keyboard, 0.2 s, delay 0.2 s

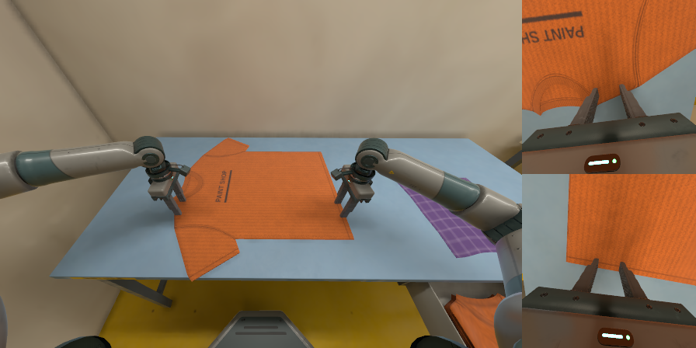R 305 560 377, 0 100 -1, -4 1 100, 50. L -311 559 386, 0 100 0, 4 0 -100, 50. Base. Head 0 45. Camera 1415, 0 71 71, 100 0 0

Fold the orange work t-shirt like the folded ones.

-
